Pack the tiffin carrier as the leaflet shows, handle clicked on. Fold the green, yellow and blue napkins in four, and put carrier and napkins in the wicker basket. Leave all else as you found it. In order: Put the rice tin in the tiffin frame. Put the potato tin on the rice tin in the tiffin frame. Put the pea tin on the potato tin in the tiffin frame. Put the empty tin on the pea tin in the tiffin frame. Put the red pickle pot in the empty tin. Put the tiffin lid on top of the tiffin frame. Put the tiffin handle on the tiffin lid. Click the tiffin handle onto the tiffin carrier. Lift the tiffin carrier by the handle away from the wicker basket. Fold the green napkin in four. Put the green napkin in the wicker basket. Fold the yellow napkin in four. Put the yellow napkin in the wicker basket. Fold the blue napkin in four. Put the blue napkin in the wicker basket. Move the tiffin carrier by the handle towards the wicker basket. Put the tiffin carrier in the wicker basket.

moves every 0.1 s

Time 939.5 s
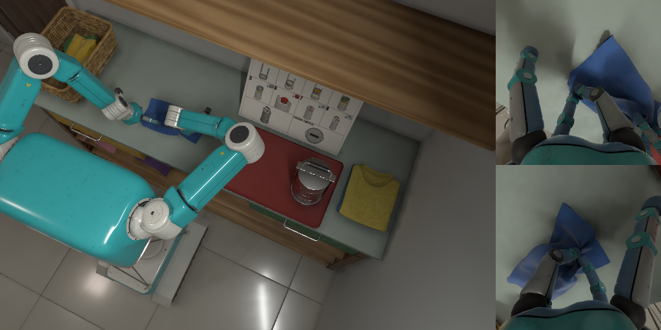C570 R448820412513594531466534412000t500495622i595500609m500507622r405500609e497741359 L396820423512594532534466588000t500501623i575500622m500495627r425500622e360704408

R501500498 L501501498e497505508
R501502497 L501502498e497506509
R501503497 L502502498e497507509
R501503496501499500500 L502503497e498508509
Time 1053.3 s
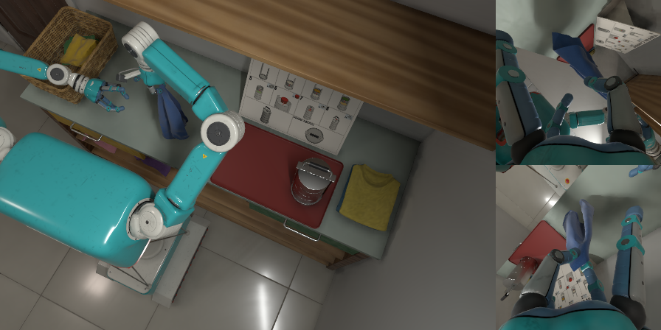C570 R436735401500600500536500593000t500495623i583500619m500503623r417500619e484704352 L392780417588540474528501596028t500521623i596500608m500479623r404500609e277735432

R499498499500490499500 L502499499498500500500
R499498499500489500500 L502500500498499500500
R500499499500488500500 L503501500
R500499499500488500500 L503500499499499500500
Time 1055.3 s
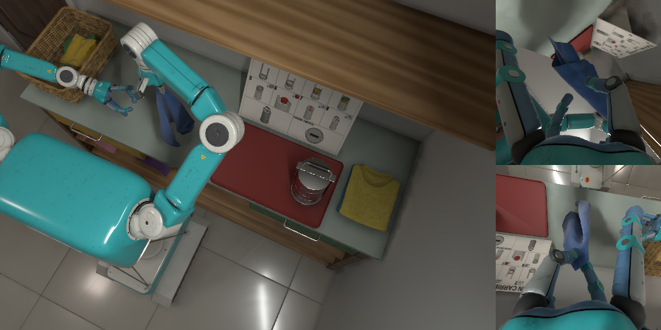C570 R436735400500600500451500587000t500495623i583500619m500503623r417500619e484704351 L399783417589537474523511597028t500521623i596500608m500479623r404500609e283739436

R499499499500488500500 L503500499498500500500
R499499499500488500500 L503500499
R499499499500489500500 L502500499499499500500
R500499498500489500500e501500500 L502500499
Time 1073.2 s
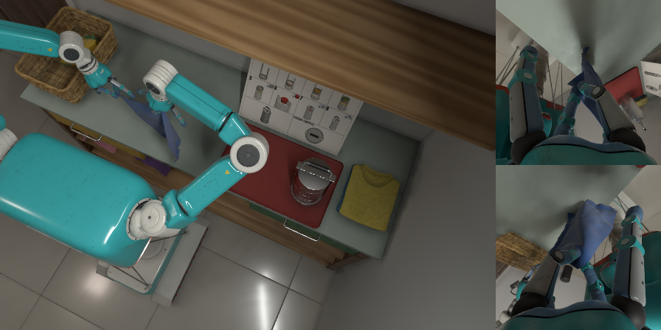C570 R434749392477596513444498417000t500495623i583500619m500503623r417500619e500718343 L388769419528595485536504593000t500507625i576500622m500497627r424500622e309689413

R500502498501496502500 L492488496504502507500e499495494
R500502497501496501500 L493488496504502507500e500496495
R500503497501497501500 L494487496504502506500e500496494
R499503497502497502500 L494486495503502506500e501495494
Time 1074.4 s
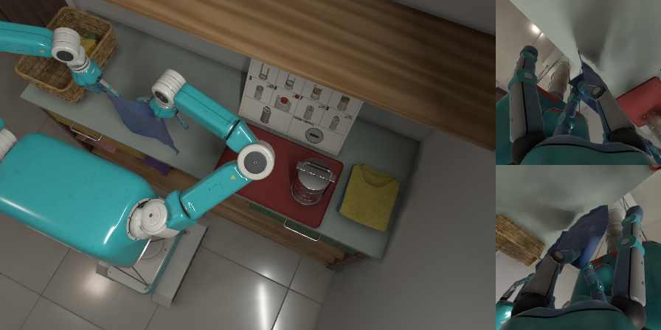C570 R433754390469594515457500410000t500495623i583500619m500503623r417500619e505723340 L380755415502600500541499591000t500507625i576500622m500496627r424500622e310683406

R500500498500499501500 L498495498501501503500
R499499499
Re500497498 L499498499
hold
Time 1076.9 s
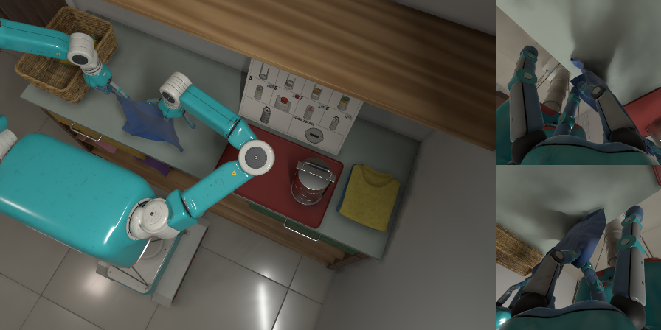C570 R437769398472595513458500409000t500495623i583500619m500503623r417500619e505730344 L383769423500600500542500591000t500507625i576500622m500496627r424500622e317688413

R507506515e498501504 L506506516
R507507514e499504504 L506507515
R507508514e499506505 L506508514501500499500
R507510513501500499500 L506509514
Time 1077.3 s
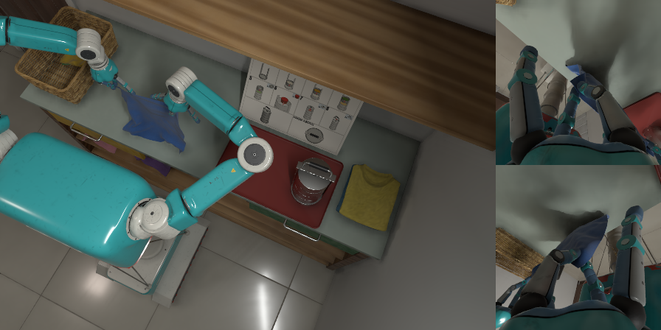C570 R440772405472595513458500409000t500495623i583500619m500503623r417500619e504732346 L386772429500600501542499591000t500507625i576500622m500496627r424500622e320691416

R507510513 L505510513
R507511513 L505511513
R506511513501500499500 L505511513501500499500
R507511512 L505511513
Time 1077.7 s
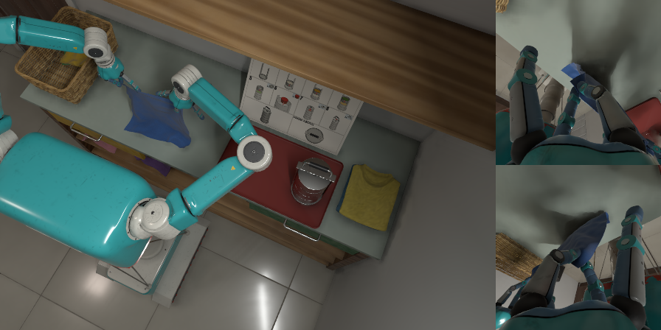C570 R442778411473595514459502409000t500495623i583500619m500503623r417500619e504736349 L389778435501600501542499591000t500507625i576500622m500496627r424500622e324694419

R507511512 L505511513
R507511513501500499500 L505511513501500500500
R506511513 L505511513502500500500
R506511512 L505511513
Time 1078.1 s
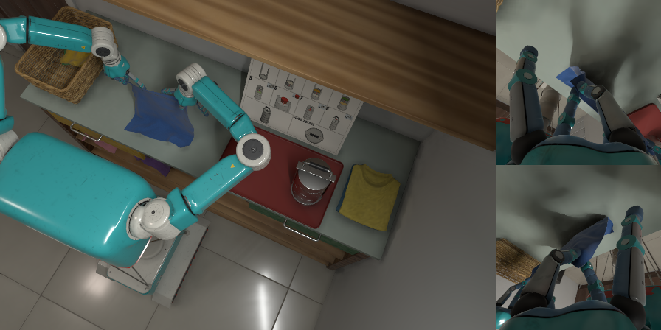C570 R445783416473595515459503409000t500495623i583500619m500503623r417500619e503739351 L391783441501600503542497591000t500507625i576500622m500496627r424500622e328698422

R507511512502500499500 L505511513501500499500
R507511513 L505511513501500499500e508508504
R507511513 L505510513
R507511512 L505510513501500499500
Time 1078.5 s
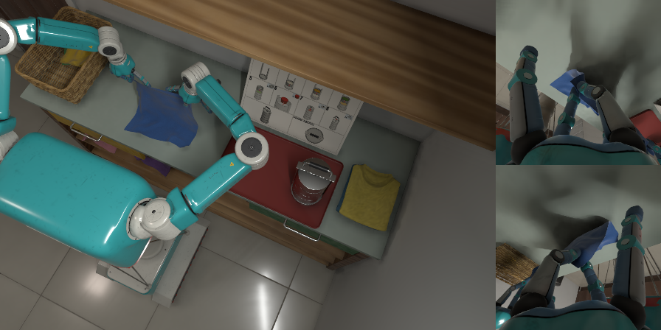C570 R448788422474595516459504409000t500495623i583500619m500503623r417500619e502743353 L394788446502600504542496591000t500507625i576500622m500496627r424500622e331702424

R507510512501501499500 L504511514502500499500
R506511513502501499500 L504511514
R506511513e497503505 L505511513
R507511513501500499500e496505505 L506511513501500500500
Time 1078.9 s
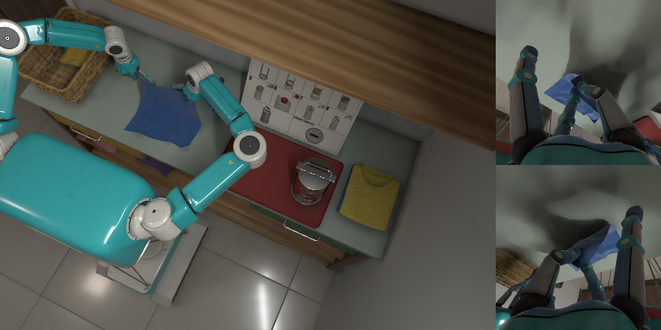C570 R450794428474595518458506409000t500496623i583500619m500503623r417500619e501745356 L396794452503600505542494591000t500507625i576500622m500496627r424500622e335707427

R507510513e495506507 L505510513
R507511512501500499500 L505510513502500499500
R507510512502500499500 L505510514
R507511513 L505511514
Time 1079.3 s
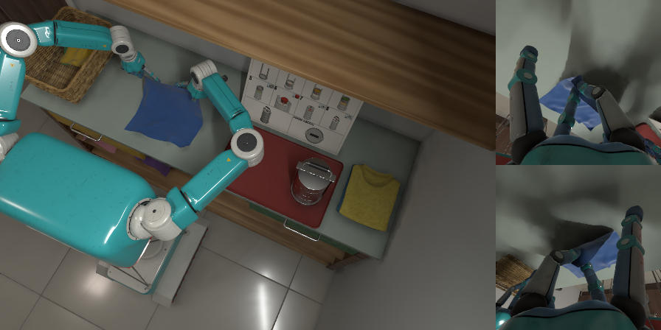C570 R453799433475595519459508409000t500496623i583500619m500503623r417500619e499748358 L399799458503600507542493591000t500507625i576500622m500496627r424500622e338713429

R507511513 L505511513501500500500
R507511513501500499500 L505511513502500499500
R507510512 L505510513
R507510512502500499500 L504510513
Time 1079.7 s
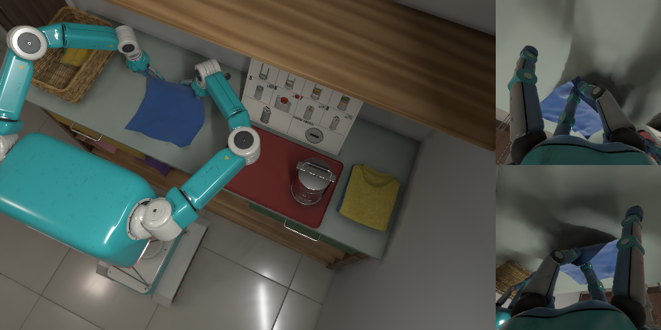C570 R455804439475595520459509409000t500496623i583500619m500503623r417500619e496752361 L402804464504600508542491590000t500507625i576500622m500496627r424500622e341719431

R507510513 L505510514501500500500
R508509514 L506509514502500500500
R508507514502500499500 L506507515502500499500
R508505515 L506504516502500499500
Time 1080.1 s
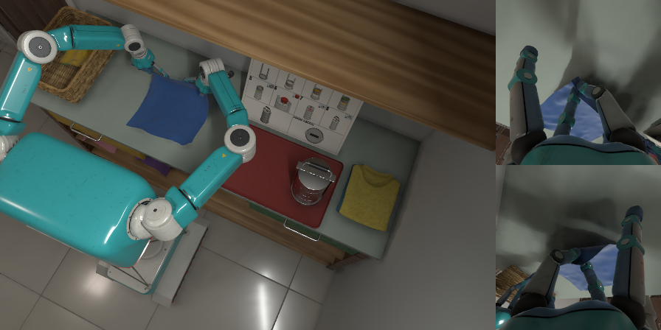C570 R458809445476595522459511409000t500496623i583500619m500503623r417500619e493755364 L405809470504599509542490590000t500507625i576500622m500496627r424500622e345726432

R508503515502501499500 L505503516502500499500
R507501514502501499500 L505501515502500499500
R507499512502500498500 L504500512502500499500
R506498509 L503499509
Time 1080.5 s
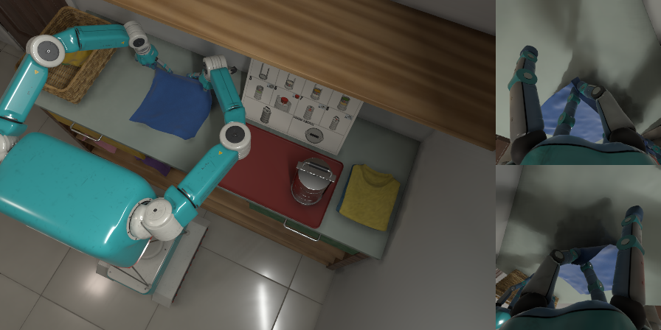C570 R461811451477594524459513410000t500496623i583500619m500503623r417500619e489756368 L407810476506599512541487590000t500507625i576500622m500496627r424500622e348731433

R505498506 L502499507
L501498504501500500500
hold
hold
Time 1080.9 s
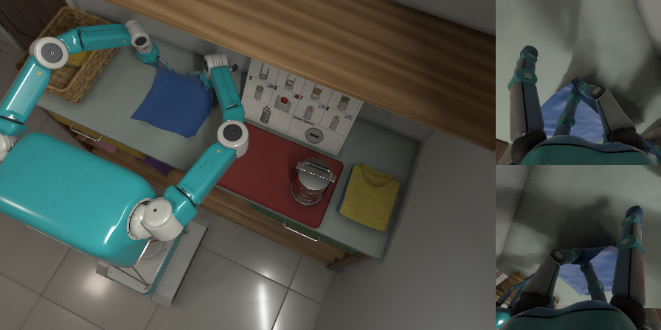C570 R462811453477594524459514410000t500496623i583500619m500503623r417500619e488757369 L408811478506599512541486590000t500507625i576500622m500496627r424500622e349733433

hold
hold
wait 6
R501497498 L498496498
R500495497 L497494496
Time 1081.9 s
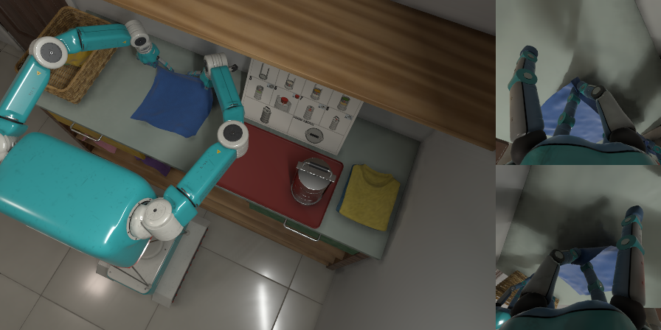C570 R462810453477594525459514410000t500496623i583500619m500503623r417500619e488757369 L408811477506599512541486590000t500507625i576500622m500496627r424500622e349733433

R500493494 L496492494
R499491492501501499500 L495491491
R499490491e508491494 L494490489
R499490491 L494489488
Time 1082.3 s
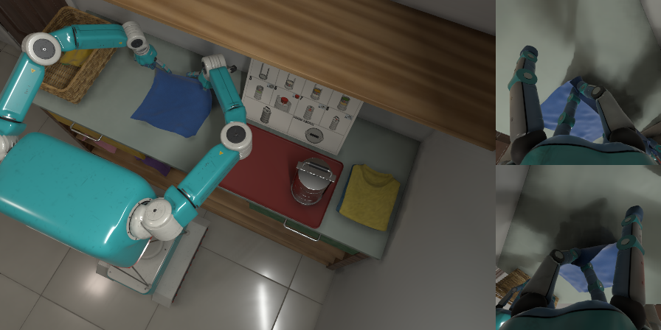C570 R461807450478594525459515410000t500496623i583500619m500503623r417500619e491754367 L406807473506599513541486590000t500507625i576500622m500496627r424500622e346728432

R498490490 L494490487501500500500
R498491489500501499500 L494491487
R498491488500501498500 L493491487
R497492487 L493492486501500499500
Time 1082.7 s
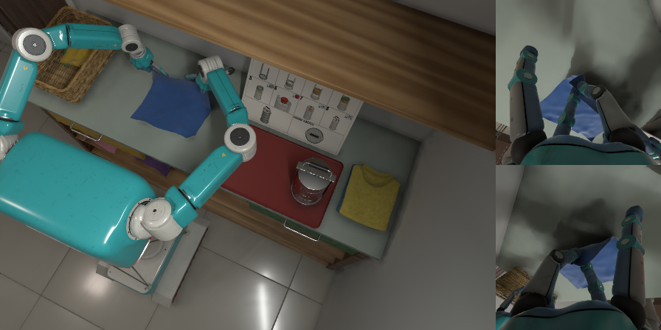C570 R459805445480595526458515410000t500496623i583500619m500503623r417500619e494752364 L404805467506599513542485590000t500507625i576500622m500496627r424500622e343721431

R496493486500500498500 L493493486
R497494485 L493493485501500500500
R496494485501500498500 L493494485501500500500e498485493
R496495485501501498500 L493495486
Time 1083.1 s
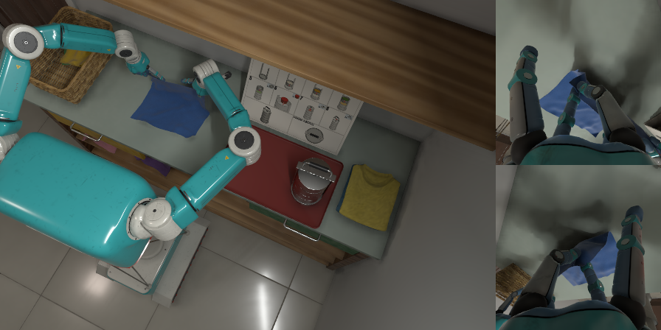C570 R457803439482595526459517410000t500496623i583500619m500503623r417500619e497750360 L402803461507599515542484589000t500507625i576500622m500496627r424500622e341714429

R496496484 L493496485501500499500
R496497485501501498500 L493497485502500499500
R495499484e507494491 L493499485
R496501484501500498500 L494500486502500500500e496493497
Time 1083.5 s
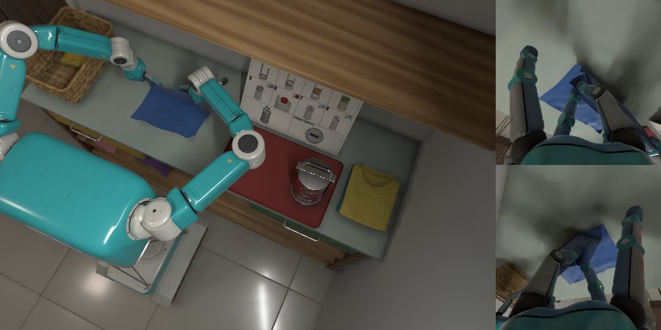C570 R455803433484595528458519411000t500496623i583500619m500503623r417500619e500748357 L399803455508598517541481589000t500507625i576500622m500496627r424500622e340709426

R496502485501500498500 L494502486e494497500
R496504485501500498500 L494503486501500499500e495496499
R496503486501501498500 L494503486502500499500e498493496
R496504485501501498500 L493504485502500499500e498495497
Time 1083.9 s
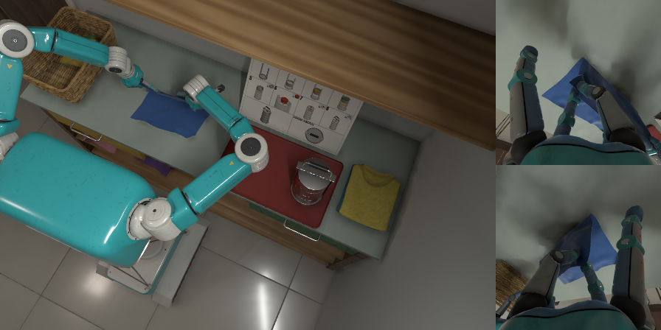C570 R452805427487595529459522412000t500496623i583500619m500503623r417500619e502748354 L397805449509598519541479589000t500507625i576500622m500496627r424500622e338707425

R497505486501500497500 L494505485502500499500e497498500
R497506486501500497500 L494506487502500499500e499498499
R496507487502501498500 L494507487502500499500e501499499
R497508487502501498500 L495507487503500499500e500502501
